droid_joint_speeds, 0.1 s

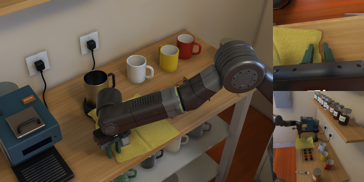R joints -103 61 48 0 71 59, -27 678 875, 0 0 -100, -69 73 0, 24. Torso joints 435. Camera -697 498 1774, 73 11 -67, 15 -99 -1

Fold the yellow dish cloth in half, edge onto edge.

[0.01, -0.02, 0.05, 0.03, -0.05, -0.02, 1.00, 0.000]
